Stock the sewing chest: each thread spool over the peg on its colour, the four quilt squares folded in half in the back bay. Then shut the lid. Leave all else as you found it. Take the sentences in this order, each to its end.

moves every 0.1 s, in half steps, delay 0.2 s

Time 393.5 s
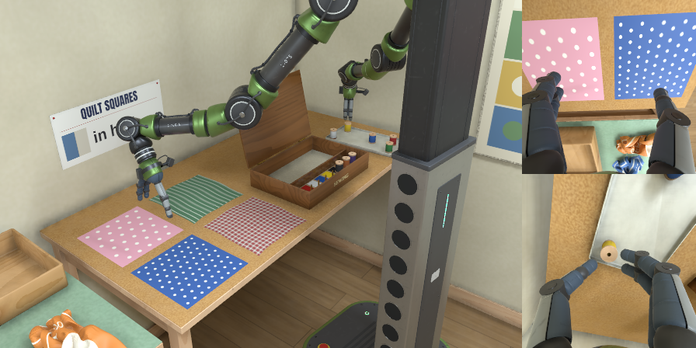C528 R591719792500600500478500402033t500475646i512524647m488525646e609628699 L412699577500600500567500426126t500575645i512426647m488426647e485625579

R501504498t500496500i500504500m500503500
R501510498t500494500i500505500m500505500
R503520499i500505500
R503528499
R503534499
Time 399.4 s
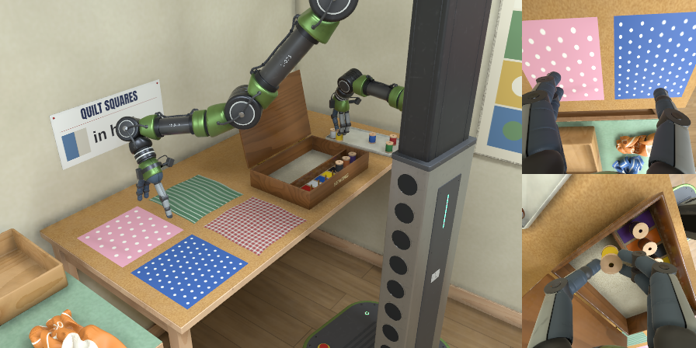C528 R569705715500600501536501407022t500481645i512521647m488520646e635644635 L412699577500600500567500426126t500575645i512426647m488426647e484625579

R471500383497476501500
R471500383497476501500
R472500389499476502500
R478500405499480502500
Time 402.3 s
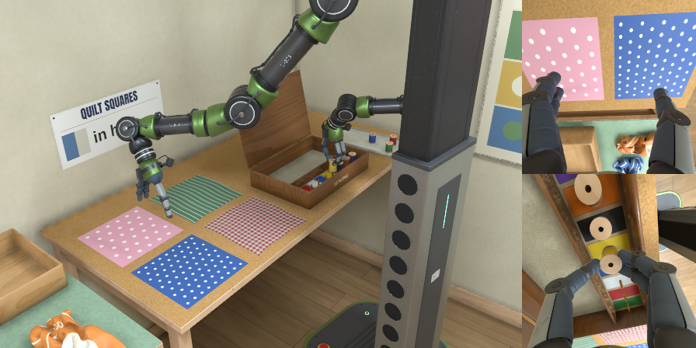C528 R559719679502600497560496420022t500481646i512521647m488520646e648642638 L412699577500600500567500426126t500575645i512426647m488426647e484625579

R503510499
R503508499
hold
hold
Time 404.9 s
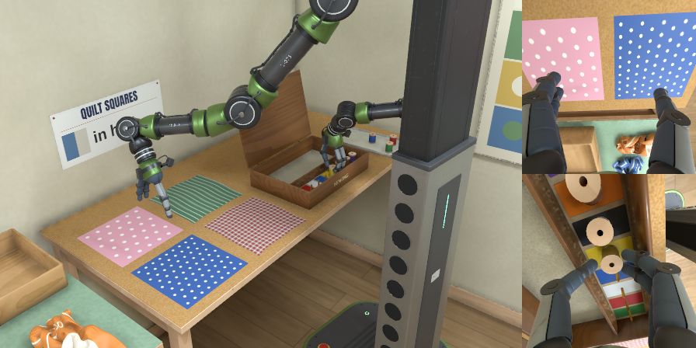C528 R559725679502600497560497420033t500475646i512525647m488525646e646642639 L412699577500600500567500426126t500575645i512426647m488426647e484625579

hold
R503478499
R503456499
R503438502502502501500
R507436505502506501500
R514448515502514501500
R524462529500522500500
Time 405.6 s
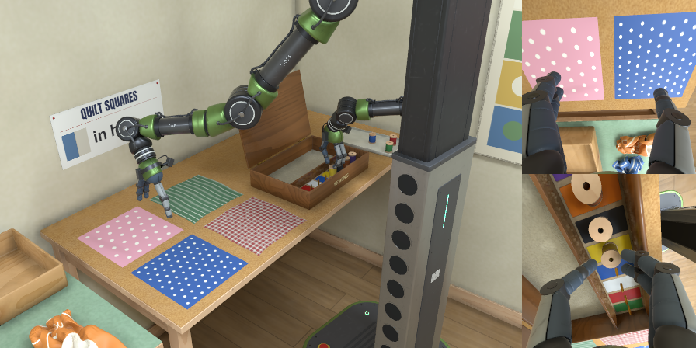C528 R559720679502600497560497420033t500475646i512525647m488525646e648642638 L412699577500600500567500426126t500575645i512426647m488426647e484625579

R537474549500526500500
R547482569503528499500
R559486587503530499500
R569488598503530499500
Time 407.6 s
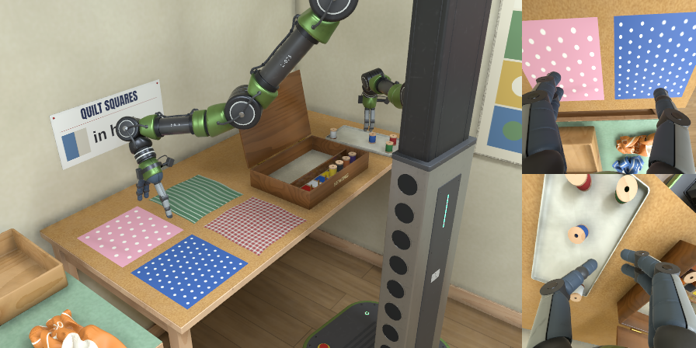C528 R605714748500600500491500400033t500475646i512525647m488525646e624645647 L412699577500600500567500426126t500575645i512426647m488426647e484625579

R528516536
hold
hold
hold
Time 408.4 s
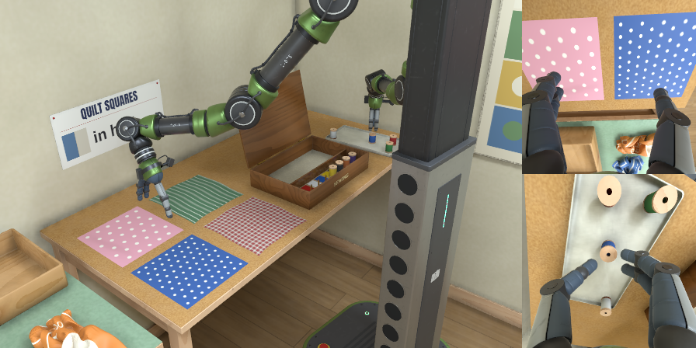C528 R613719759500600500478500402033t500475646i512525647m488525646e622644659 L412699577500600500567500426126t500575645i512426647m488426647e484625579

R502522501t500496499
R502528501t500498499m500502500
R503534499
R502534501
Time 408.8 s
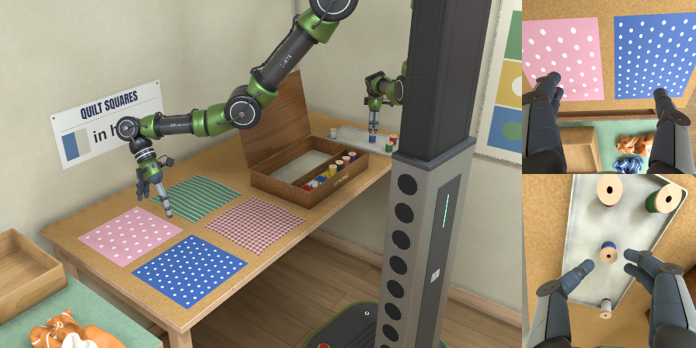C528 R613722759500600500478500402042t500470646i512529647m488529647e622644659 L412699577500600500567500426126t500575645i512426647m488426647e484625579

R503532499
R502524501
hold
hold
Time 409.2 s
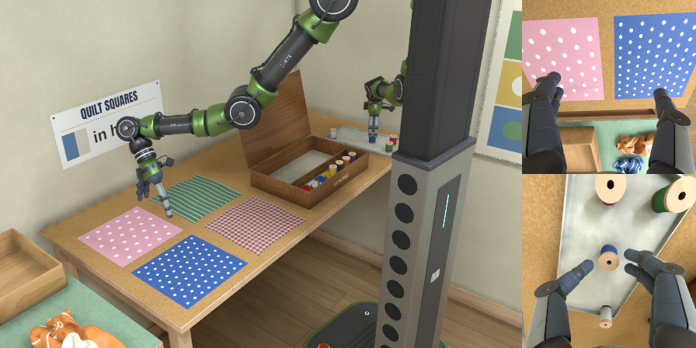C528 R613727760500600500478500402043t500469645i512529647m488530647e622644661 L412699577500600500567500426126t500575645i512426647m488426647e484625579

R501502498
hold
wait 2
R503500499t500505500i500494500m500494500
hold
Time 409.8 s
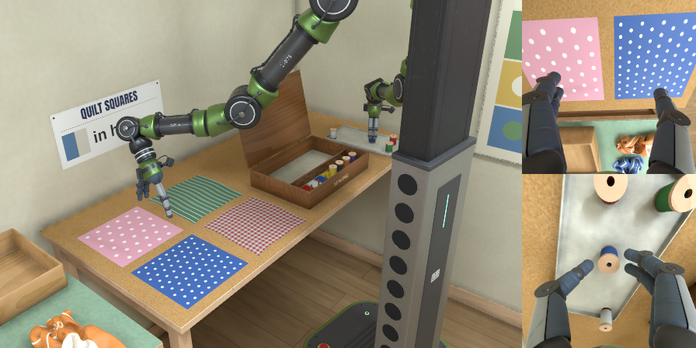C528 R613728760500600500478500402043t500469645i512529647m488530647e622644662 L412699577500600500567500426126t500575645i512426647m488426647e484625579

Ri500494500
Rt500504500i500494500m500494500
Rt500504500i500494500m500494500
Rt500504500i500494500m500494500
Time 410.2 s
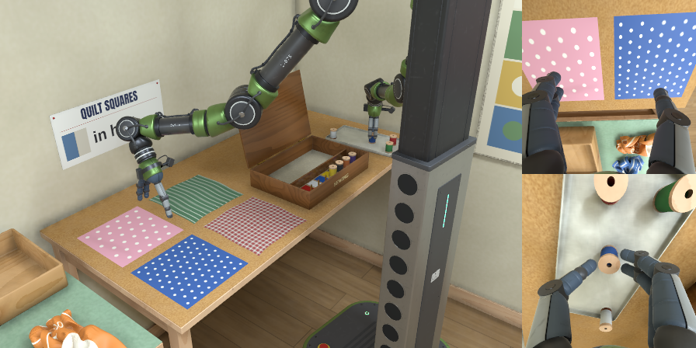C528 R613729760500600500478500402033t500474645i512523647m488524647e622644662 L412699577500600500567500426126t500575645i512426647m488426647e484625579

Rt500504501i500494500m500494500
Rt500501500i500499499m500499499
Rt500505498i500496498m500497498
Rt500509496i500494497m500494497
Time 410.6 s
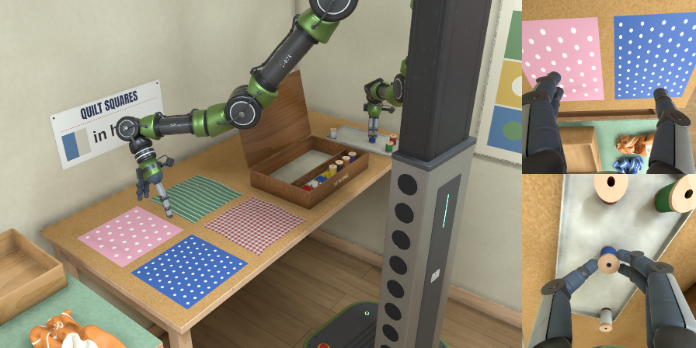C528 R613728760500600500478500402025t500477646i512518647m488519647e622644662 L412699577500600500567500426126t500575645i512426647m488426647e484625579

Rt500511496i500492497m500492497
Rm500492498
Ri500491497
hold
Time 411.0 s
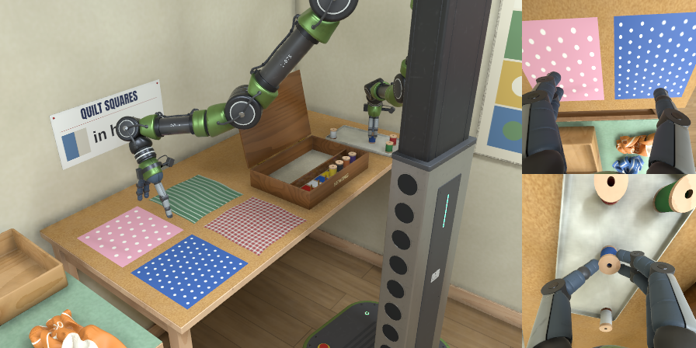C528 R613729760500600500478500402023t500479645i512518646m488519646e622644662 L412699577500600500567500426126t500575645i512426647m488426647e484625579

hold
R501478498
R501454498500498500500
R501428498502494501500
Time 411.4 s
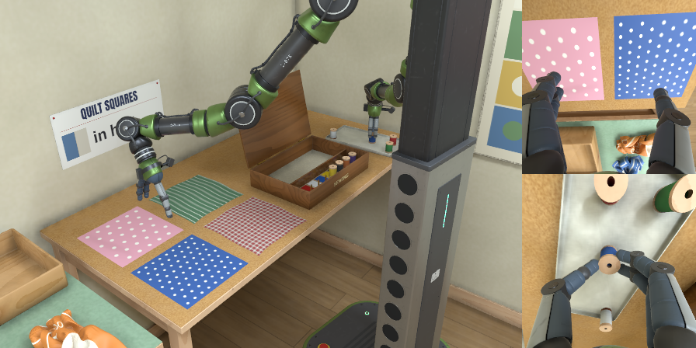C528 R613728760500600500478500402023t500479645i512518646m488518646e622644662 L412699577500600500567500426126t500575645i512426647m488426647e484625579

R501414496502490501500
R489416480500486500500
R473426458500482500500
R454440430499480502500
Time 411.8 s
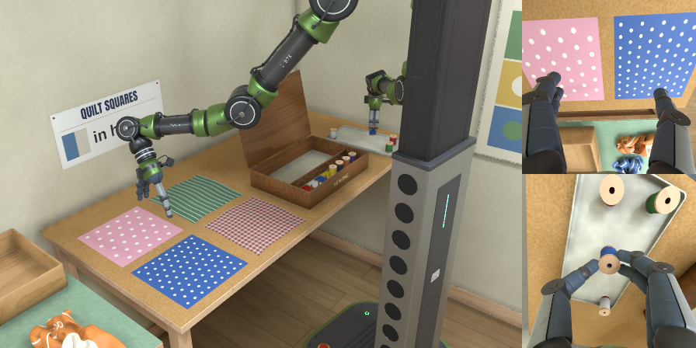C528 R613718759500600501482501402023t500479645i512518646m488518646e622644658 L412699577500600500567500426126t500575645i512426647m488426647e484625579

R441450406499480502500
R431462392499478502500
R428474390500478500500
R431486392500476500500
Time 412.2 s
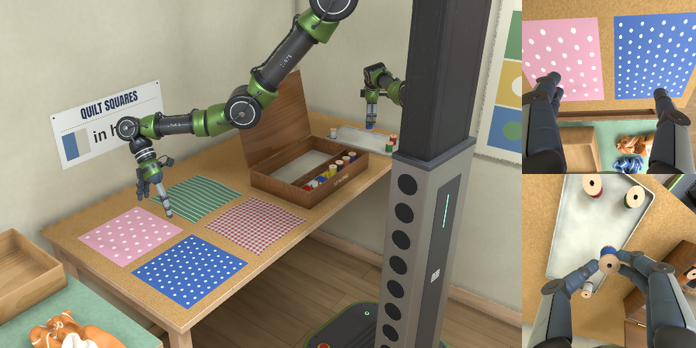C528 R605708748500600501492501400023t500479645i512518646m488518646e624645648 L412699577500600500567500426126t500575645i512426647m488426647e484625579

R434492399499476502500
R437498401497474501500
R437500404497474501500
R439500402499472502500
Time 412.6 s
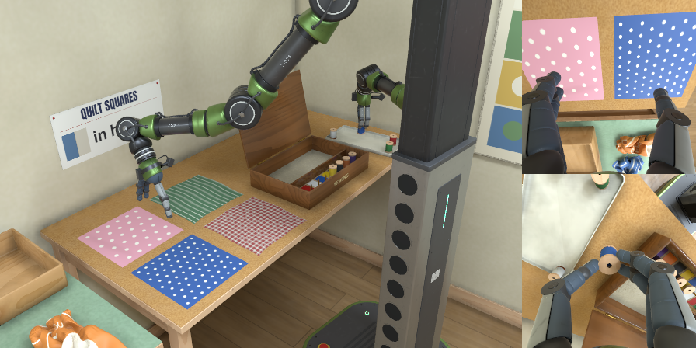C528 R594705731500600501505501400023t500479645i512518646m488518646e629644635 L412699577500600500567500426126t500575645i512426647m488426647e484625579

R437498404499472502500
R439498402499472502500
R437500404499472502500
R439500402499472502500
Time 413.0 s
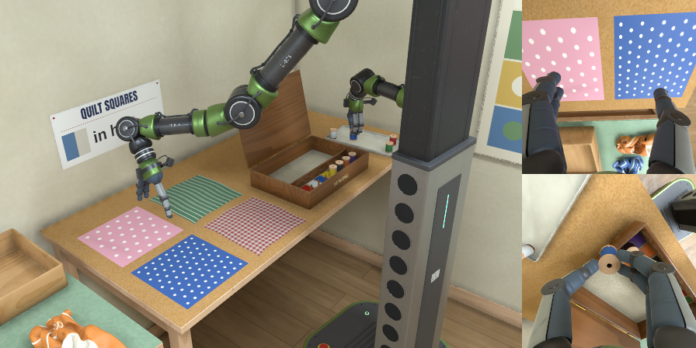C528 R583705716500600501520500402023t500479645i512518646m488518646e636643629 L412699577500600500567500426126t500575645i512426647m488426647e484625579

R436500403499472502500
R437500401499474502500
R437500401499474502500
R435500400499474502500
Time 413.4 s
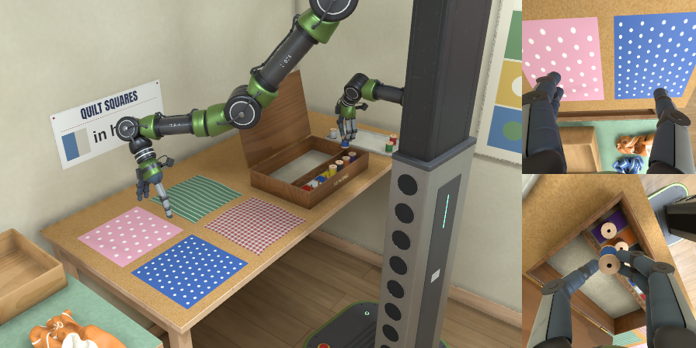C528 R573705700500600501535500406023t500479645i512518646m488518646e645641629 L412699577500600500567500426126t500575645i512426647m488426647e484625579

R435500400499472502500
R434500399499472502500
R437500401499472502500
R445498414497476501500
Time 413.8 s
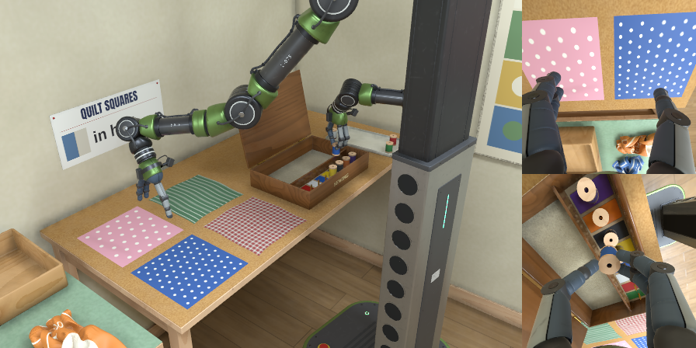C528 R562705684500600501549501413023t500479645i512518646m488518646e650641635 L412699577500600500567500426126t500575645i512426647m488426647e484625579

R457498432497482501500
R474498456
hold
R497500491500498500500
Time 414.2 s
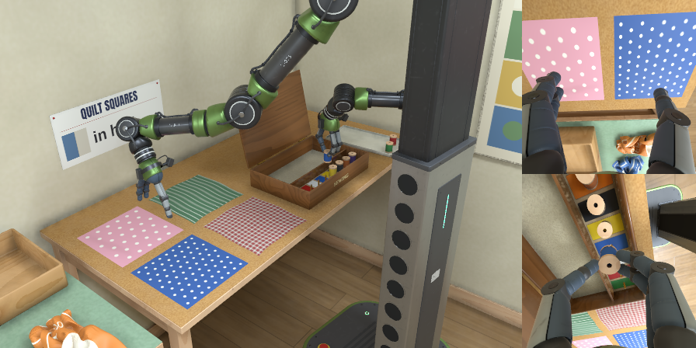C528 R553705671500600500559500420023t500479645i512518646m488518646e649642642 L412699577500600500567500426126t500575645i512426647m488426647e484625579

hold
hold
hold
R502510501499500502500
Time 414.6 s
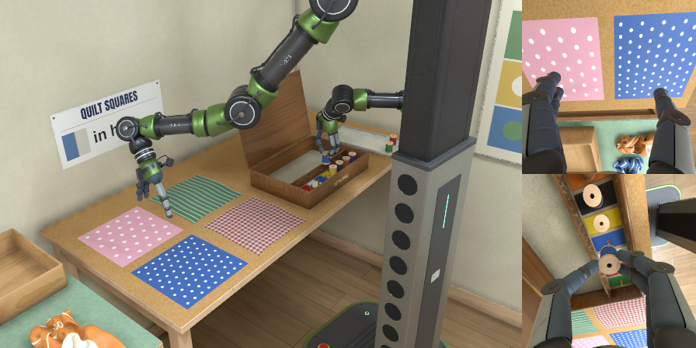C528 R552705669500600500561500420023t500479645i512518646m488518646e648642644 L412699577500600500567500426126t500575645i512426647m488426647e484625579

R503524502497500501500
R503542502
R505556503497500501500
R503556502497500501500
R503548502496500502500
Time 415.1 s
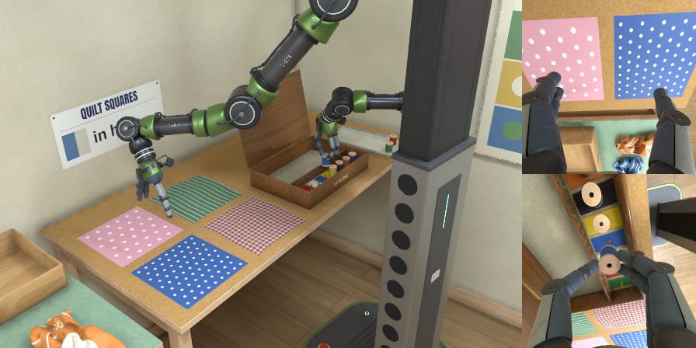C528 R552710669500600499561499420023t500479645i512518646m488518646e647642643 L412699577500600500567500426126t500575645i512426647m488426647e484625579

R504530501
hold
hold
hold
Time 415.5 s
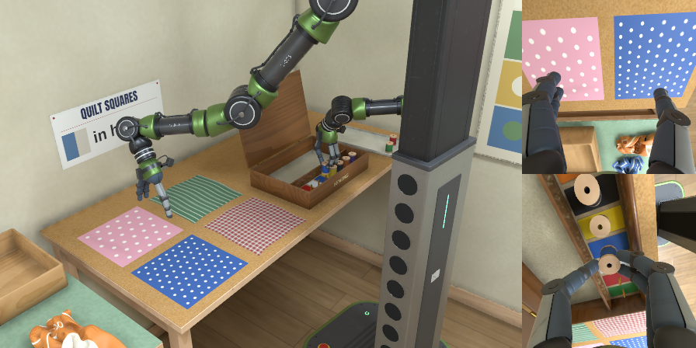C528 R552717670500600498561498420023t500479645i512518646m488518646e646642643 L412699577500600500567500426126t500575645i512426647m488426647e484625579

hold
R503500499
R502502501
R502506501
R502508501
R503510499
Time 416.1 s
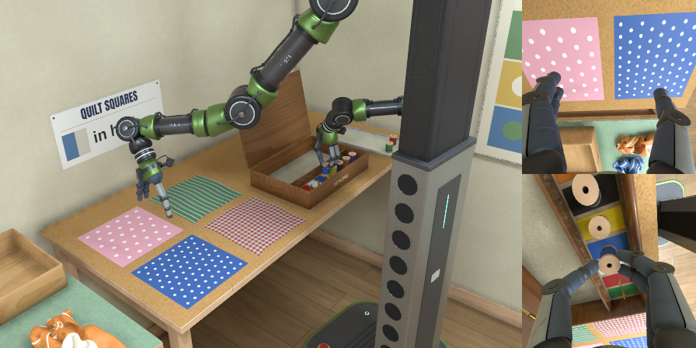C528 R552718669499600497561498420023t500479645i512518646m488518646e646642643 L412700577500600500567500426126t500575645i512426647m488426647e484625579

R503510499
R503512499
R503510499
R503508499
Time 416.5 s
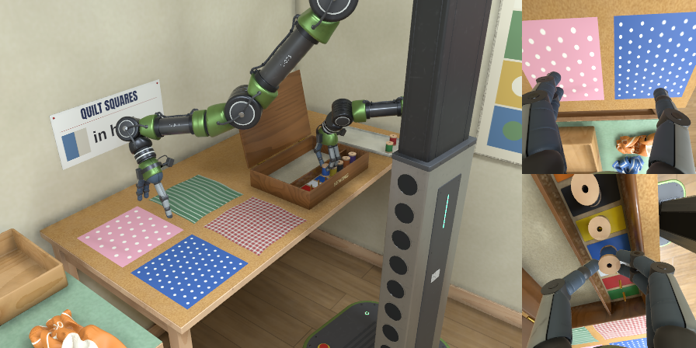C528 R552719670499600497561498420023t500479645i512518646m488518646e646643643 L412699577500600500567500426126t500575645i512426647m488426647e484625579

hold
hold
hold
R503504499
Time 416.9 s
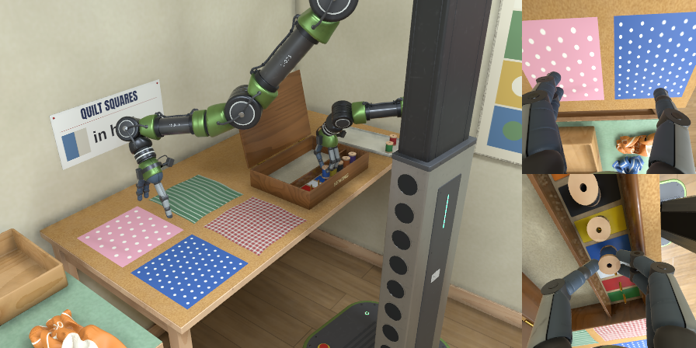C528 R552721670500600497561498420023t500479645i512518646m488518646e646643643 L412699577500600500567500426126t500575645i512426647m488426647e484625579

R503508499
R502514501
R502514501
R502516501
R503514499
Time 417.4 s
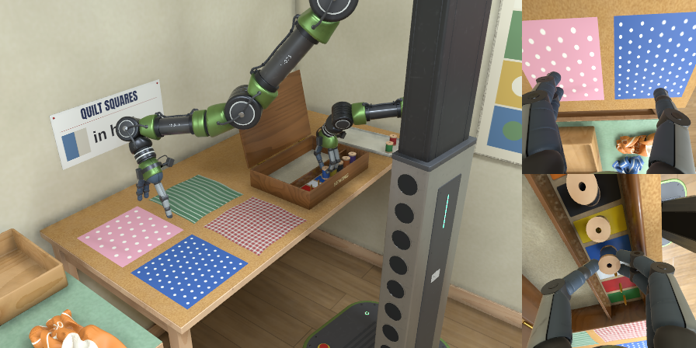C528 R552722670499600497561498420023t500479645i512518646m488518646e645643643 L412699577500600500567500426126t500575645i512426647m488426647e484625579

R503510499
hold
hold
hold
